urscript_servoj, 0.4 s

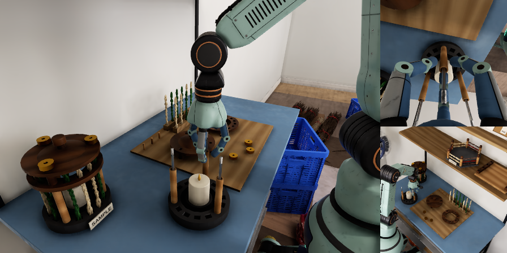R joints -20 -4 124 -5 50 -139, 313 115 923, 0 0 -100, -95 31 0, 26, tips 0 -21 147, 18 11 147, -18 11 146. Torso joints 154. Base. Camera 103 558 1258, 44 -77 -47, -87 -50 0
servoj([-0.3566, -0.0740, 2.1577, -0.0914, 0.8733, -2.4177])
rq_move(208)
set_thumb([0.000, -0.021, 0.147])
set_index([0.018, 0.011, 0.147])
set_middle([-0.018, 0.011, 0.146])
set_torso([0.154])
set_base([0.000, 0.000, 0.0000])

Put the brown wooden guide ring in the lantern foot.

servoj([-0.3690, -0.1534, 2.0601, -0.0832, 1.0504, -2.4230])
rq_move(176)
set_thumb([0.000, -0.033, 0.147])
set_index([0.029, 0.017, 0.147])
set_middle([-0.029, 0.017, 0.146])
set_base([0.000, 0.000, 0.0001])
